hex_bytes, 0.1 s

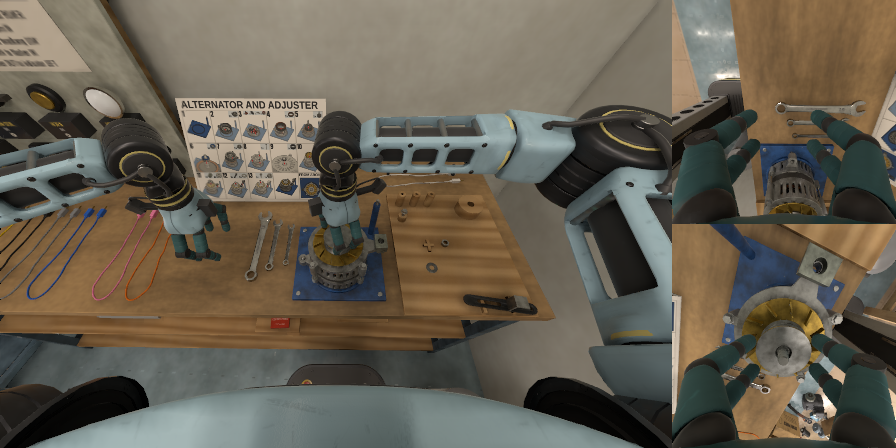R 5 419 274, 1 100 0, 37 0 -93, 57, tips 18 -37 131, 19 36 131, -19 36 131, -19 -36 131. L -258 415 253, 0 100 0, 1 0 100, 55, tips 19 35 132, 19 -36 131, -19 -35 131, -19 35 131. Base. Head 0 54. Camera 579, 0 81 58, 100 0 0

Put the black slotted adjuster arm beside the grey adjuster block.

81080E7808008008007D180080080080080080080080080080080080080080080080080080082E800800800800800800800800800800800800800800800800800
